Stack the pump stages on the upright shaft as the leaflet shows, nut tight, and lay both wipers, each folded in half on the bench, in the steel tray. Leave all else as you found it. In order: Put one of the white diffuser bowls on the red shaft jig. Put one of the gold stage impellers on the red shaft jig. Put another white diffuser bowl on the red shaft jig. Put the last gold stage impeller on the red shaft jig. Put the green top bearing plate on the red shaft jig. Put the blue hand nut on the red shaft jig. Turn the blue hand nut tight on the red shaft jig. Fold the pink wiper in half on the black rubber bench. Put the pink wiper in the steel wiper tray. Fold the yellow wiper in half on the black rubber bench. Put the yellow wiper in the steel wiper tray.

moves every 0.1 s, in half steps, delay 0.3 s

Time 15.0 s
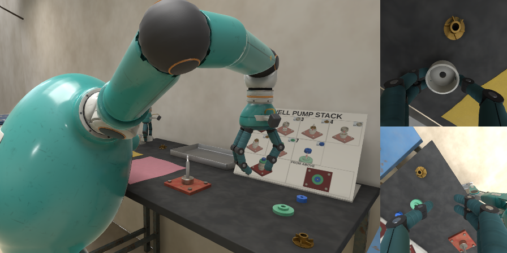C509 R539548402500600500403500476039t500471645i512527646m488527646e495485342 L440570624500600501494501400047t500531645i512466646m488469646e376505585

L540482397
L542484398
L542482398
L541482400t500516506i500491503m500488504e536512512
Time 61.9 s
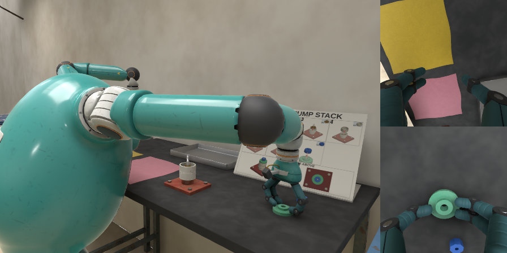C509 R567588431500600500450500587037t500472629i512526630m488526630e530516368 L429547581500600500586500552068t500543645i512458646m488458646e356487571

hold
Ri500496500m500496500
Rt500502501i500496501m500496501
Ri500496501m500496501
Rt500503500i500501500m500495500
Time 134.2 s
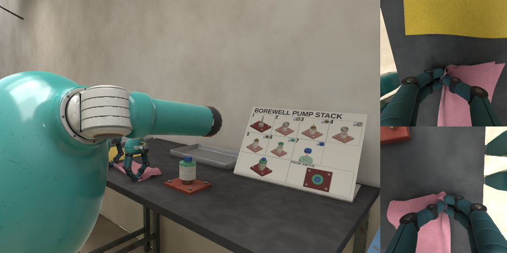C509 R451586492500600500425500434000t500495641i512507644m488506644e513528451 L417585531500600500575500567000t500505641i512493645m488493644e347513554

R501478503 L503480503i500522489
R504454508500502500500 L508456502
R505440510 L510440503
R504442508 L510440503i500521488m500521489
R501462504t500523485 L508462502
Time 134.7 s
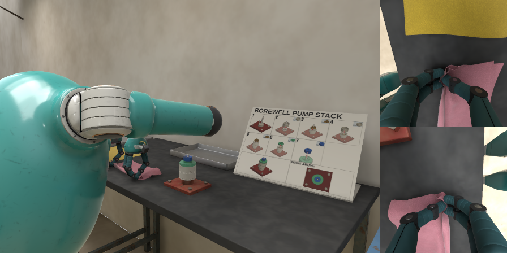C509 R451582493500600500425501434000t500495641i512507644m488506644e513525451 L418580531500600500575500566000t500505641i512493645m488493644e347511553

hold
L500500500
hold
R500500500
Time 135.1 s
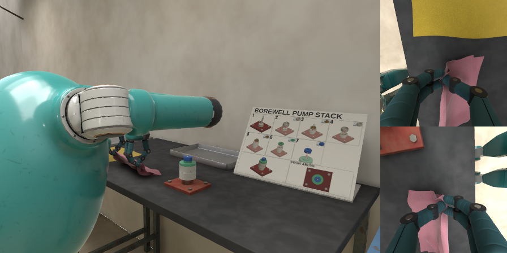C509 R452573494500600500424500435000t500496641i512507644m488505644e513520452 L419572532500600500575500566000t500505641i512494645m488493644e348508553

hold
hold
hold
hold
hold
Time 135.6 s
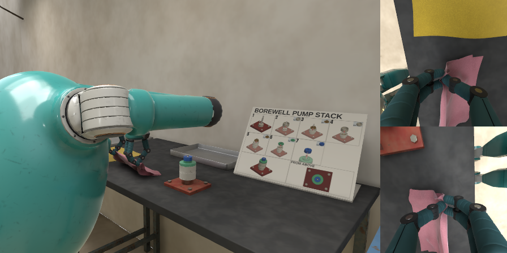C509 R452573494500600500424500435000t500496641i512507644m488505644e513520452 L419572532500600500575500566000t500505641i512494645m488493644e348507553

hold
R508474507 L508474507
R518444516503498499500 L516444516501500498500e507476498
R524422523503498497500e503444499 L525422521503498497500e509466497
R530414524503498497500 L530416524503498497500
R542412526504498495500 L542416526504498495500
R556424527504498495500e508440482 L554424528504498495500
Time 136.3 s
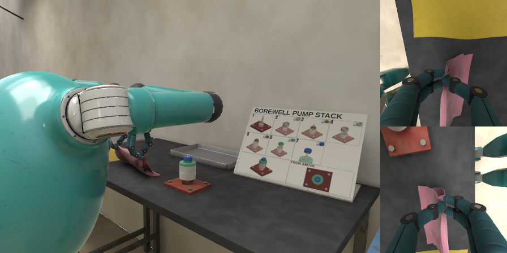C509 R456561498502600502425503434000t500496641i512507644m488505644e513514452 L423559535501600502575498566000t500505641i512494645m488493644e349503553

R575446527504498495500e516442470 L572446526506498496500
R590464527504500495500e522464465 L587468524
R598482523504500495500e526490466 L596484523505500497500
R600492522504498495500e526500466 L598492522506498496500
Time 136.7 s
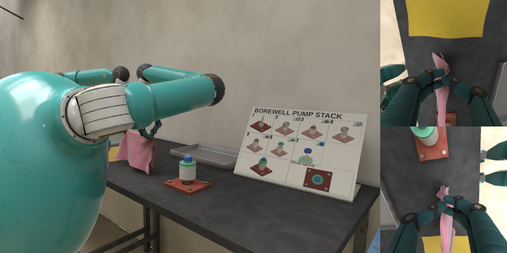C509 R469546504505600505426507433000t500496641i512507644m488505644e515501448 L436545541505600504574493567000t500505641i512494645m488493644e359500555

R600496522504498495500 L596496521506498494500
R600494522506498496500 L596496521506498494500
R601496520506498496500 L599496520506498494500
R601496520504498495500 L599496520
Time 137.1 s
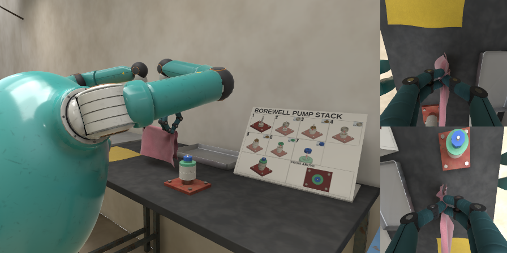C509 R488544508508599507427510433000t500496641i512507644m488505644e520500441 L454543545507600507573490568000t500505641i512494645m488493644e378501555

R598496522504500495500 L596496521506498496500
R594496520504500495500 L592496522506498494500
R577496515504498495500 L577496517
R557498512 L555496512504500495500
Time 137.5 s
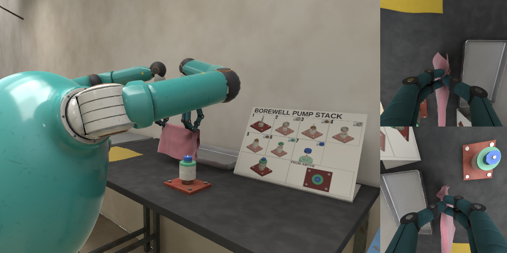C509 R510543513510599510428514432000t500496641i512507644m488505644e523501437 L475542550509599510572487568000t500505641i512494645m488493644e397502551

R529498507 L527498507
hold
L499500502
R498500499501500498500
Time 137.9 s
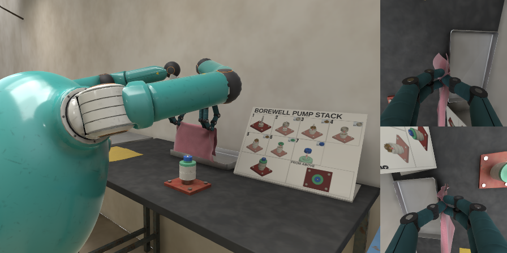C509 R522543516512599512429517432000t500496641i512507644m488505644e523501437 L488542552512599512571483568000t500505641i512494645m488493644e408501547

hold
hold
hold
hold
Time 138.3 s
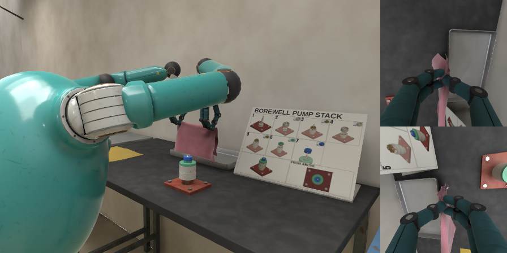C509 R522543516513598512429517432000t500496641i512507644m488505644e523501437 L488541553512598512571483568000t500505641i512494645m488493644e408501547

hold
B503502500
B512508500
B524516501
B535524501
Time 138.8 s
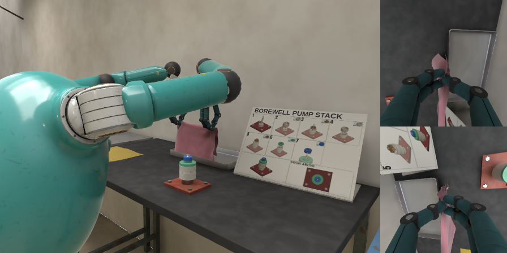C509 R522543516513598512429518432000t500496641i512507644m488505644e524501437 L488541553513598512571483568000t500505641i512494645m488493644e408501547

B542529501
B544530501
B541527501
B534523501
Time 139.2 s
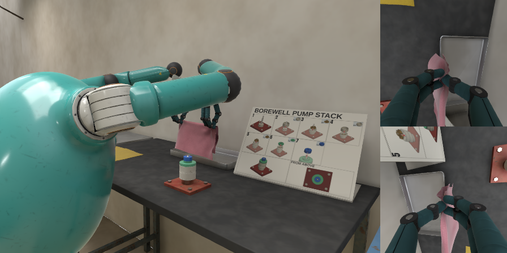C509 R525543533513598512429518432000t500496641i512507644m488505644e526501453 L490542569513598512571483568000t500505641i512494645m488493644e410501563

B523516500
R499498496 B511507500
hold
hold
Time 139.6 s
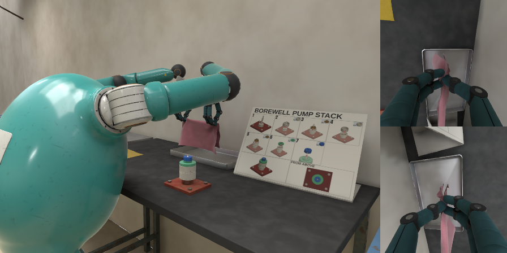C509 R528543552513599512429517431000t500496641i512507644m488505644e529501472 L493542588512599512571483569000t500505642i512494645m488493644e413501581

hold
hold
hold
hold
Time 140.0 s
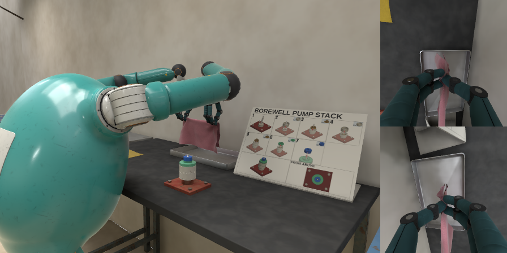C509 R528543551513598512429518431000t500496641i512507644m488505644e529501472 L493541587513598512571483568000t500505642i512494645m488493644e413501581

hold
hold
hold
hold
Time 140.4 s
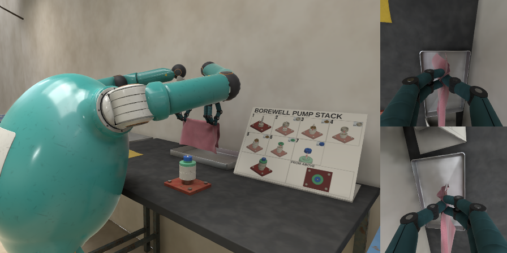C509 R528543551513598512429518431000t500496641i512507644m488505644e529501472 L493541588513598512571483568000t500505642i512494645m488493644e413501582

hold
hold
hold
hold
